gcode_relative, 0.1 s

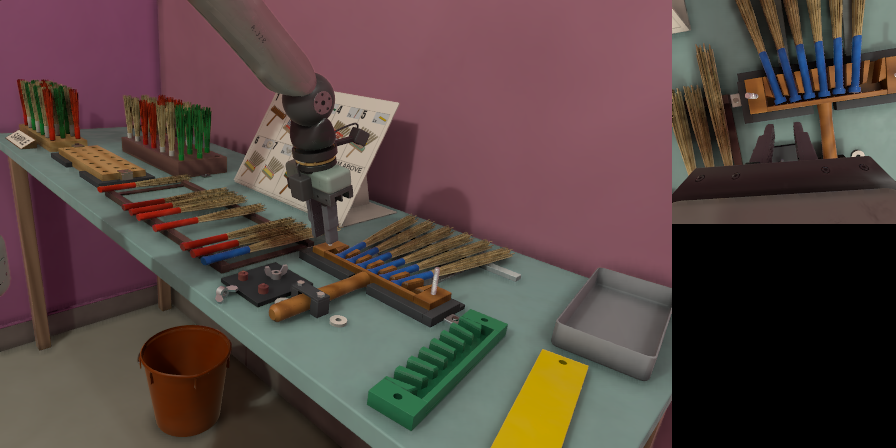R 600 245 77, 19 13 -97, 56 -83 0, 25. Camera 513 -521 373, 13 93 -34, 99 -11 8

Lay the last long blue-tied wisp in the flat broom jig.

G91 G1 X-22.2 Y5.4 Z0.6 A0.3 B-0.2 C0.6 S25.4
